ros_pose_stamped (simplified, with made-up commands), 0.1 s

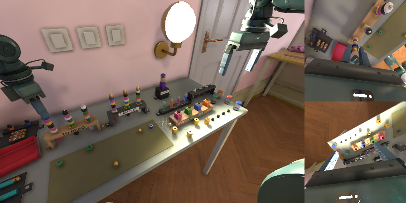R 439 -445 1032, 0 0 -100, 0 100 0, 110. L 536 234 923, 1 0 -100, -80 -61 0, 23. Base. Camera 113 -26 1208, 77 -24 -59, -30 -96 0
right_pose: {position: {x: 0.4391, y: -0.4446, z: 1.0316}, orientation: {x: 0.000, y: 1.000, z: 0.000, w: 0.000}}
right_gripper: {position: 0.1100}
left_pose: {position: {x: 0.5357, y: 0.2344, z: 0.9227}, orientation: {x: 0.896, y: -0.444, z: 0.004, w: 0.000}}
left_gripper: {position: 0.0233}
base: {forward: 0.0000, left: 0.0000, turn_left: 0.000}

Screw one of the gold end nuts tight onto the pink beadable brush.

right_pose: {position: {x: 0.4390, y: -0.4445, z: 1.0315}, orientation: {x: 0.000, y: 1.000, z: 0.000, w: 0.000}}
left_pose: {position: {x: 0.5358, y: 0.2345, z: 0.9227}, orientation: {x: 0.896, y: -0.443, z: 0.004, w: 0.000}}
left_gripper: {position: 0.0003}
base: {forward: 0.0000, left: 0.0001, turn_left: 0.000}
